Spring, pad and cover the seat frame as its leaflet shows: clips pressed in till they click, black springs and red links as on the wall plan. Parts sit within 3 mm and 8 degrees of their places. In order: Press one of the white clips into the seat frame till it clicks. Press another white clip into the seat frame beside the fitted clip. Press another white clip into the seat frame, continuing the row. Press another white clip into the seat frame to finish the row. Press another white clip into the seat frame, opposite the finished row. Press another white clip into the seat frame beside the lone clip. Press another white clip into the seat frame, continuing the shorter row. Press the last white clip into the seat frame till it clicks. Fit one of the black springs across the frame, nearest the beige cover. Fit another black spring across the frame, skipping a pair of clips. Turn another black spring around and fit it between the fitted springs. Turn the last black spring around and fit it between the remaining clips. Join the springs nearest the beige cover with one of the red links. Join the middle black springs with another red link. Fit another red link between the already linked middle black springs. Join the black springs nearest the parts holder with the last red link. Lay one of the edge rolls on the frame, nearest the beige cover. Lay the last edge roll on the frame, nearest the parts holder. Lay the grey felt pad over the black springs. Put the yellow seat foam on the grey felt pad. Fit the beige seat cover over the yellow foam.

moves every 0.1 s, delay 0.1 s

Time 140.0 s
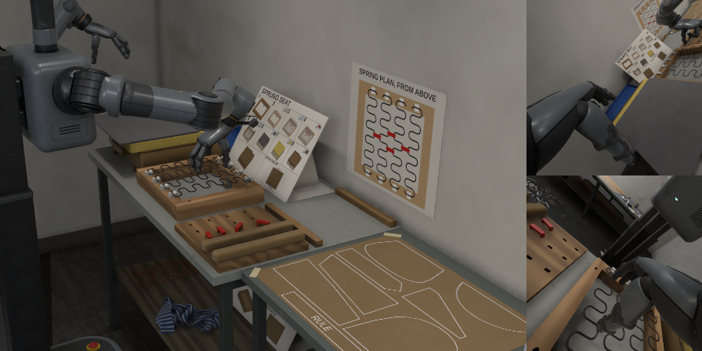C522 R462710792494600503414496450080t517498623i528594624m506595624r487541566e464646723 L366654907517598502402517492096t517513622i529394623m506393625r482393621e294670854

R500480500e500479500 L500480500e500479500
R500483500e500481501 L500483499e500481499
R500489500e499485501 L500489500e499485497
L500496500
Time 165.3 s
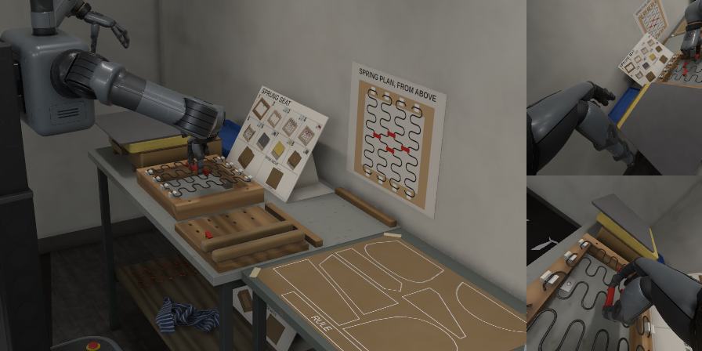C522 R448717807499600501461498592020t517520623i525568625m506545564r487542557e461642698 L366646907517598502402517492096t517513622i529394623m506393625r482393621e294659854

R491501512
hold
hold
hold
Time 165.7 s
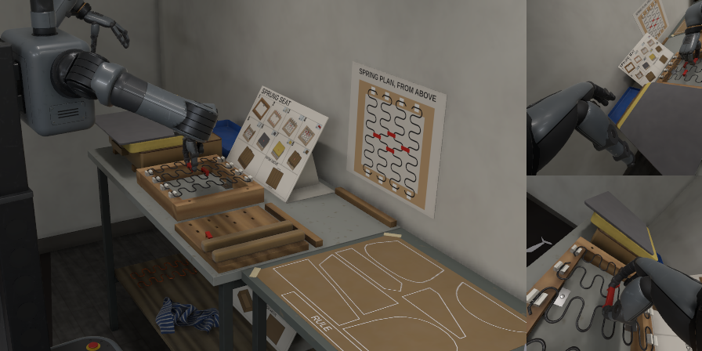C522 R445717811499600502465498594020t517520623i525568625m506545564r487542557e460646702 L366646907517598502402517492096t517513622i529394623m506393625r482393621e294659854

hold
hold
R501504500
R502508500499499501500
R501510500
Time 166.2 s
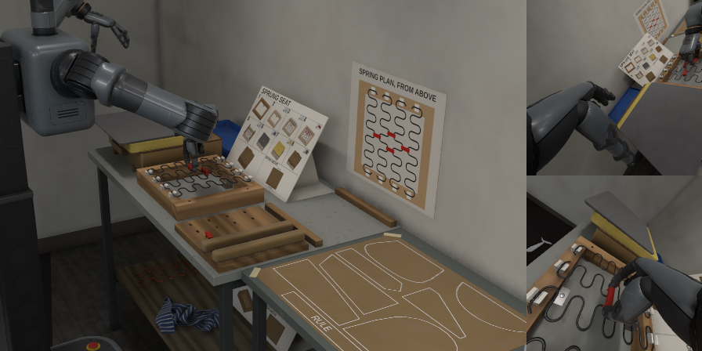C522 R445718811499600502465498594020t517520623i525568625m506545564r487542557e460646702 L366646907517598502402518492096t517513622i529394623m506393625r482393621e294659854

R500509501
R500508500
R500507500
R500505500
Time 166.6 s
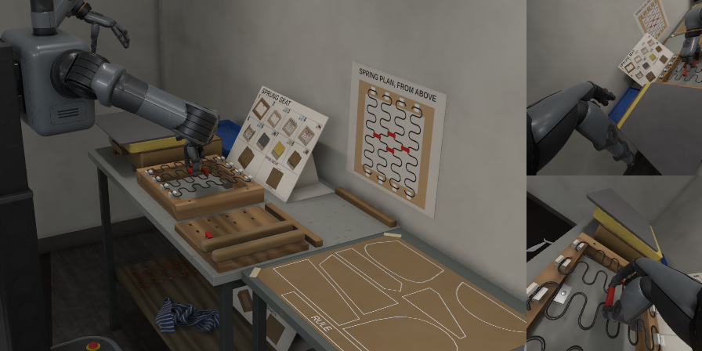C522 R445722812498600502465498593020t517520623i525568625m506545564r487542557e460648703 L366646907517598502402518492096t517513622i529394623m506393625r482393621e294659854

R500503500
hold
hold
hold
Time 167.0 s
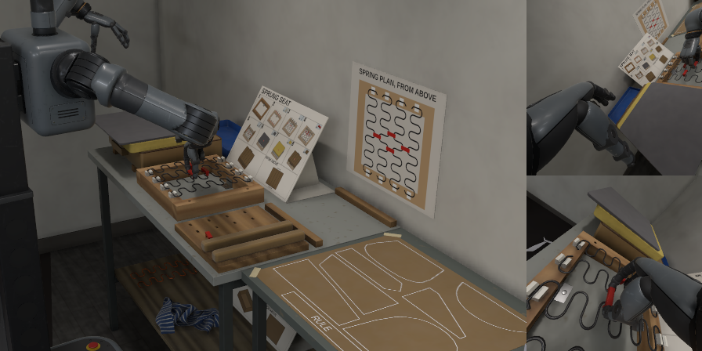C522 R445723812498600502465498593020t517520623i525568625m506545564r487542557e459649704 L366646907517598502402518492096t517513622i529394623m506393625r482393621e294659854

Rt501507499i500493498
Rt501500500i500499500
Rt500499500i500501500
Rt500499500i500501500
Rt500498500i500502500
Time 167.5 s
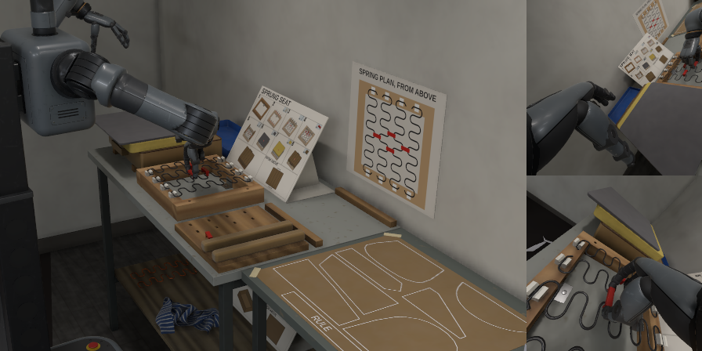C522 R445723812498600502465498593023t517518623i526570625m506545564r487542557e459649704 L366646907517598502402518492096t517513622i529394623m506393625r482393621e294659854

Rt500497500i500503500
Rt500494500i501508500m500499504r500499504
Rt500497500i501506500m500499507r500498506
Rt500499500m500499507r500498506
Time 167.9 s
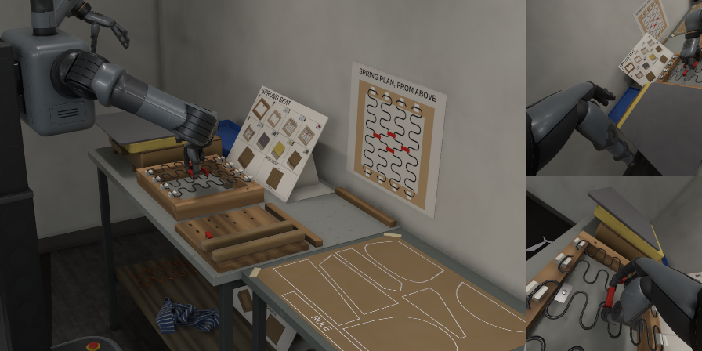C522 R445723812498600502465498593030t517514624i526576625m506544566r487541559e459649704 L366646907517598502402518492096t517513622i529394623m506393625r482393621e294659854

Rt500501500m500500506r500499505
R500497500m500500504r500500504
R500491500t500501500
R500485500
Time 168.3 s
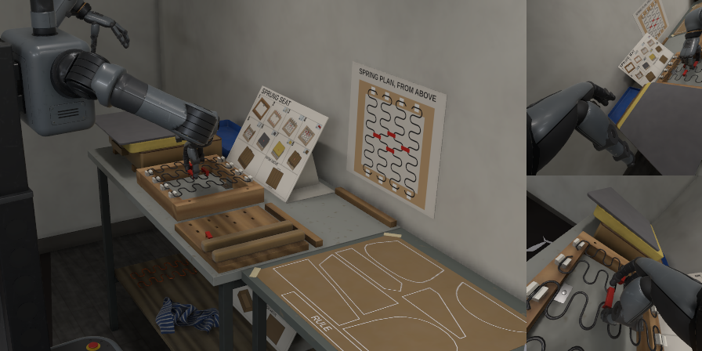C522 R445722812498600502465498593030t517514623i526578625m506544574r487540566e459649704 L366646907517598502402518492096t517513622i529394623m506393625r482393621e294659854

R500480500m500500501
R500483500
R499491500500500501500
hold
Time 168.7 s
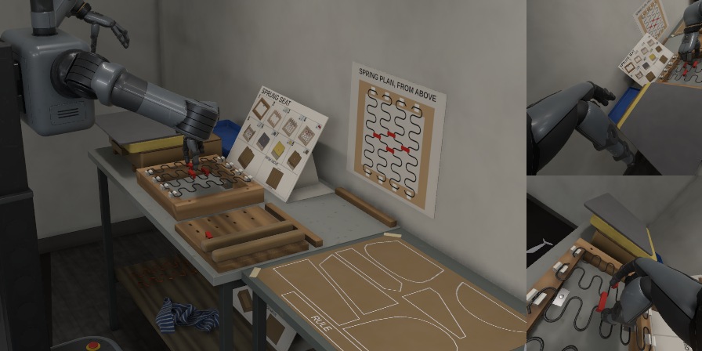C522 R445715812498600502464498593029t517515623i526578625m506544575r487540566e461645703 L366646907517598502402518492096t517513622i529394623m506393625r482393621e294659854

hold
hold
R503500487500501500500t500502500i500497500
R506500473500502500500t500506500i500493499m500500499r500500499
R509500459500503500500t500502500i500498500m500501500r500500501e496485464
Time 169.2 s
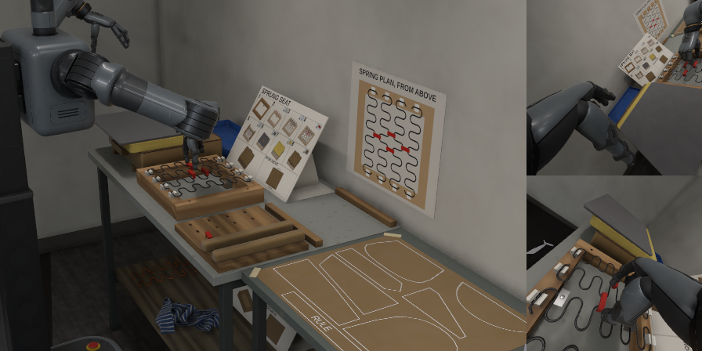C522 R446715808498600502465498594028t517516624i526576625m506544575r487540566e460644697 L366646908517598502402518492096t517513622i529394623m506393625r482393621e294659854

R510500452500503500500i500501500m500500501e494479459
R511500448500503500500m500500501r500500501
R511500447499503500500
R511500447499503500500
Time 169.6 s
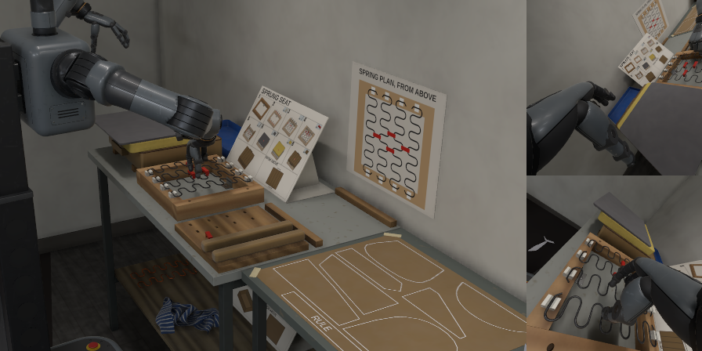C522 R450715790498600502469497595026t517517624i526575625m506544575r487540567e458637683 L366646907517598502402518492096t517513622i529394623m506393625r482393621e294659854

R511500447500503500500
R511500446500503500500
R511500447499503500500
R511500447499503500500
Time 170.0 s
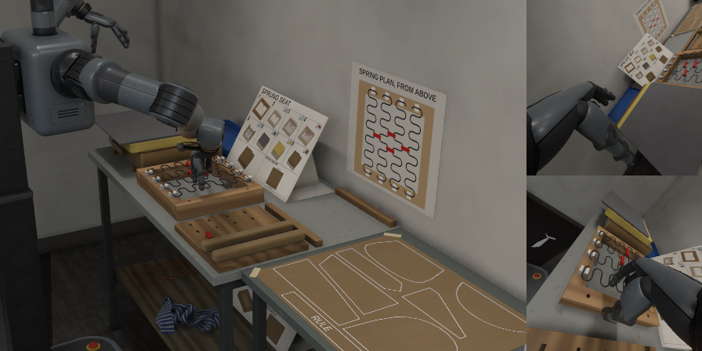C522 R455715767499600502474498597026t517517624i526575625m506544575r487540567e450624667 L366646907517598502402518492096t517513622i529394623m506393625r482393621e294659854

R511500447499503500500
R511500448500503500500
R511500448500503500500
R511500448500503500500
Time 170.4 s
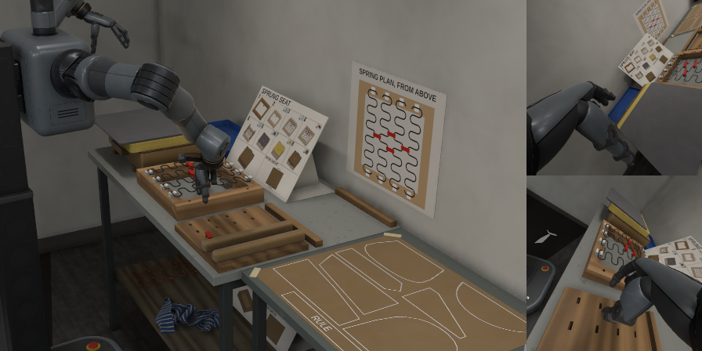C522 R460715744500600502479498598026t517517624i526575625m506544575r487540567e441610658 L366646907517598502402518492096t517513622i529394623m506393625r482393621e294659854

R510501451500502501500
R509508461499502501500
R506516471
R503521484
